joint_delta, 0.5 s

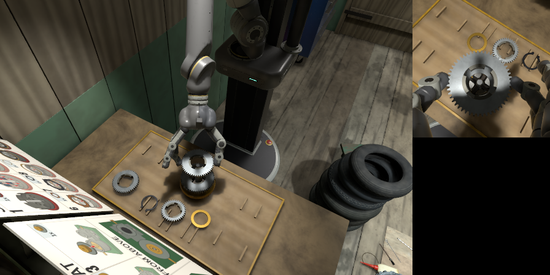R joints 42 23 49 131 -3 2 60, 590 97 151, 51 29 -81, 52 -86 2, 96, tips 0 -63 176, 30 95 176, 0 56 178, -30 94 176. Torso joints 756. Camera 1004 364 861, -55 -31 -77, -51 86 2

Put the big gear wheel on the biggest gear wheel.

R460525455509508450504485t500522499i500501500m500466495r500500500
